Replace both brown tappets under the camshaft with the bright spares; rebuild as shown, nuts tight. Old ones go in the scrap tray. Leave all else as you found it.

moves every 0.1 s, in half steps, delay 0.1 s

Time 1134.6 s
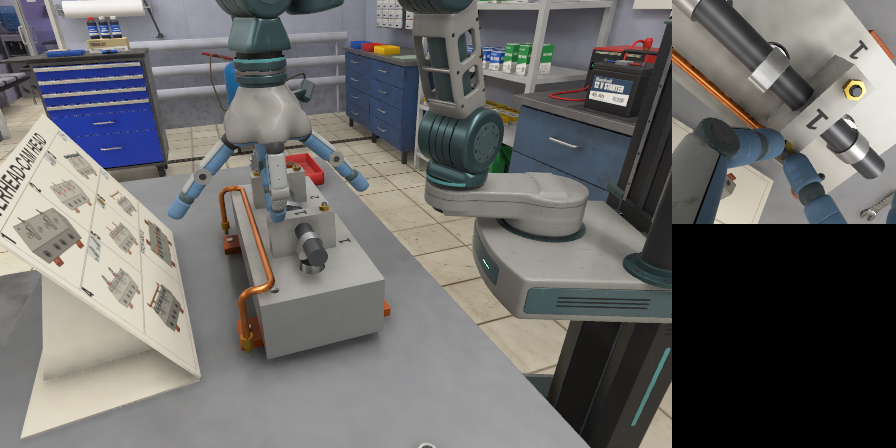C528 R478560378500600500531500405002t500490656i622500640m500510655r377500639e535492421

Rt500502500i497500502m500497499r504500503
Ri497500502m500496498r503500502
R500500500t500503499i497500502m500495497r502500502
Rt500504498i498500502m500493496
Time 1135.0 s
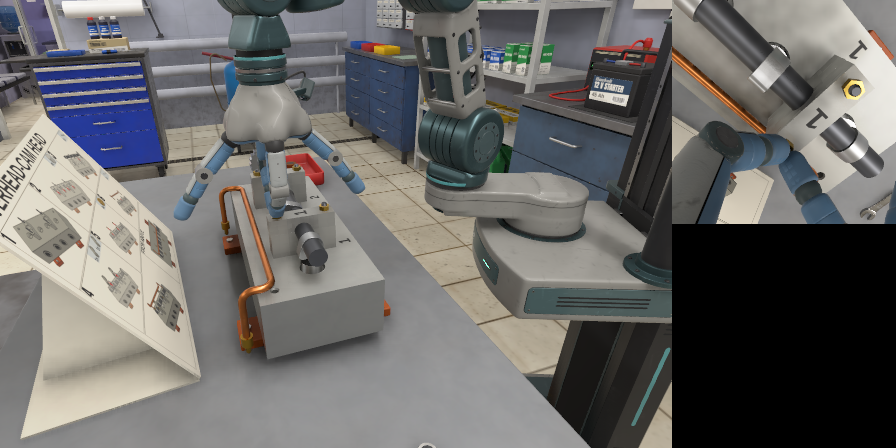C528 R478560378500600500531500405000t500492655i617500644m500508655r383500644e535492421

Rm500492496r502500501
Rt500505497i498500501m500491495r501500501
Rt500506497i498500501m500490495
Rt500504497i501500500m500493495r499500499
Rt500497500i505500497m500501499r496500496
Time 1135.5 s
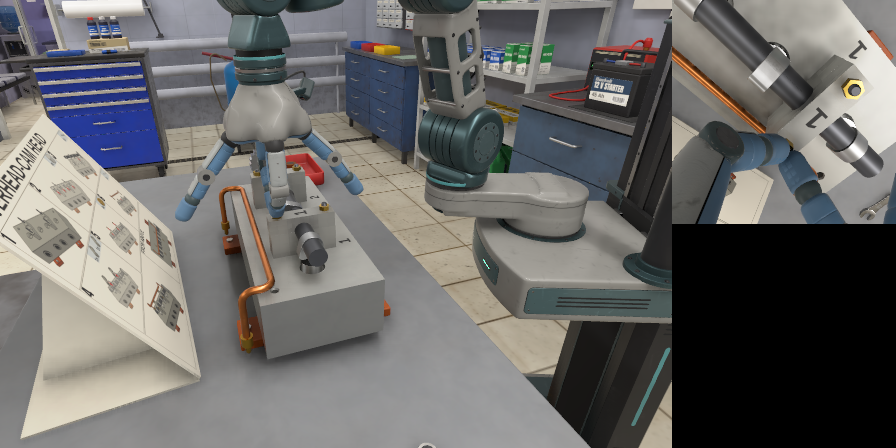C528 R478560378500600500531500405000t500492655i614500646m500508655r384500645e535492421

Rt500491502i508500494m500509502r493500494
Rt500489503i508500493m500512504r492500493
Rt500489503m500512504
Rt500495501i503500497m500506502
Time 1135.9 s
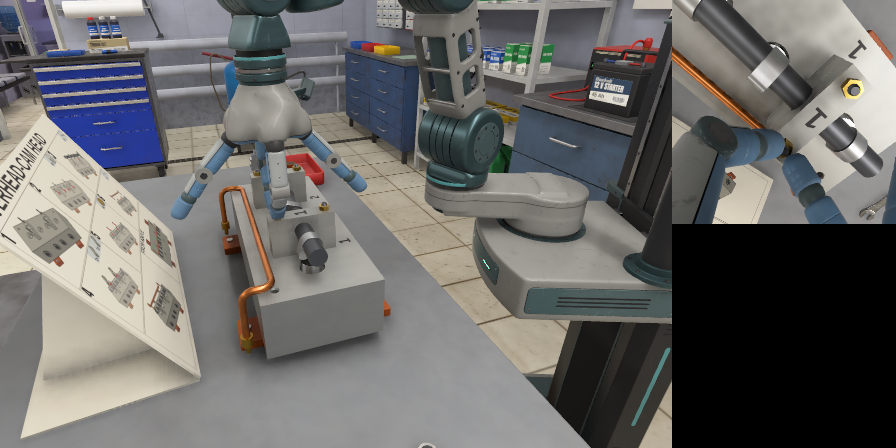C528 R478560378500600500531500405010t500485657i621500641m500514656r379500640e535492421

Rt500499500m500502500r499500499
hold
hold
R500496500
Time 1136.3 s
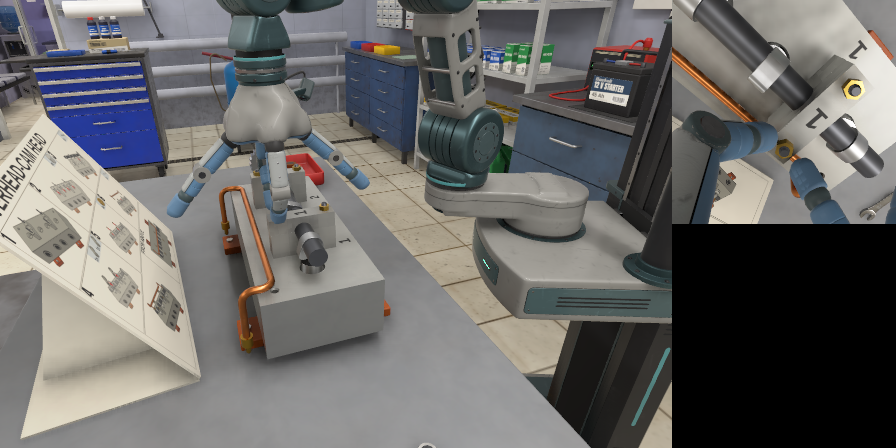C528 R478560378500600500531500405021t500480658i624500638m500520657r376500638e535492421

R500498498
R500504498
R500506500
R500506502
